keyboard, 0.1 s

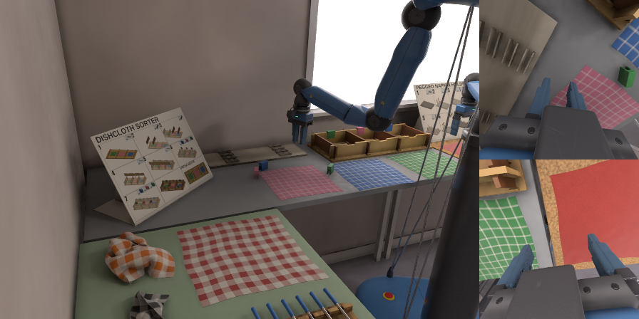R 1003 517 1604, 0 100 0, 92 0 38, 93. L 255 525 1504, 0 100 0, 66 0 -75, 30. Base. Camera 629, 0 38 93, 100 0 0

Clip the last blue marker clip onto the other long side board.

L> a18 f2 s10 q1 z4
